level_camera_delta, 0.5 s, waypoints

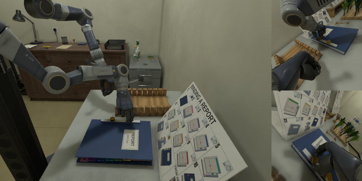R -33 499 627, 0 100 0, 24 0 -97, 22, tips 15 27 124, 24 64 125, 6 64 125, -10 43 56, -22 42 51. L -179 463 810, -20 96 -22, -87 -7 49, 0, tips 15 -42 124, 22 -51 126, 4 -49 125, -12 -51 122, -28 -53 109. Base. Camera 561, 0 48 88, 100 -1 0

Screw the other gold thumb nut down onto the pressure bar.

R500501499500403501520t500491500i500510500m500511500r500498506l501497506 L500500500500500500501t501497500i500502499m500500500l500500500 B500500500
